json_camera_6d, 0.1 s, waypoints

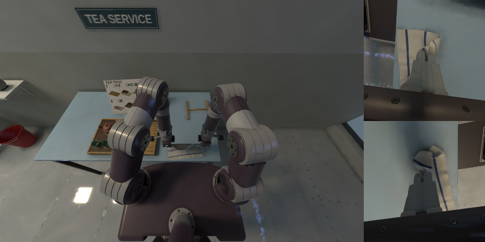R 149 160 837, 0 55 84, 1 84 -55, 2. L -91 165 831, 0 56 83, -1 -83 56, 2. Base. Head 0 57. Camera 914, 0 -54 -84
{"right": {"position": [0.149, 0.160, 0.837], "rotation": [1.000, -0.014, 0.003, 0.014, 0.837, -0.548], "gripper": 0.002}, "left": {"position": [-0.091, 0.165, 0.831], "rotation": [-1.000, 0.004, -0.004, -0.006, -0.828, 0.561], "gripper": 0.002}, "base": [0.000, 0.000, 0.000], "head": [0.001, 0.996]}

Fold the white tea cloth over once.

{"right": {"position": [0.148, 0.128, 0.899], "rotation": [0.997, -0.070, 0.043, 0.082, 0.839, -0.537], "gripper": 0.001}, "left": {"position": [-0.090, 0.135, 0.895], "rotation": [-0.998, -0.052, 0.034, 0.063, -0.835, 0.547], "gripper": 0.003}, "base": [0.000, 0.000, 0.000], "head": [0.001, 0.992]}
